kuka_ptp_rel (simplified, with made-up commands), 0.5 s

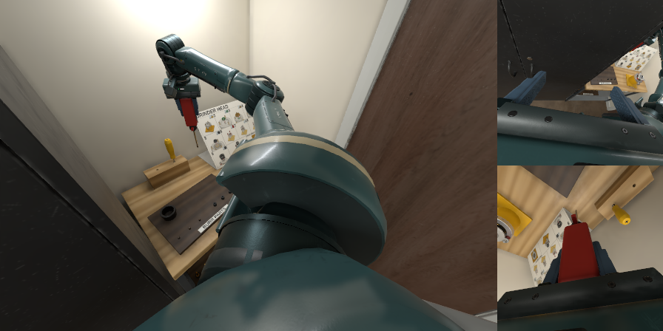R joints 98 74 -77 72 -109 102 -124, 457 -609 336, 13 -25 -96, 89 45 0, 42. L joints 115 65 -41 121 -59 91 44, 295 182 587, 54 -59 -60, -60 -77 21, 110. Torso joints 487. Base. Head -73 39. Camera 55 -82 576, 23 -74 -63, -95 -30 0

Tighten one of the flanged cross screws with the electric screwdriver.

R: PTP_REL {A1 -0.36, A2 15.69, A3 3.05, A4 9.28, A5 -0.80, A6 5.30, A7 8.85}
R: GRIP(31.9)
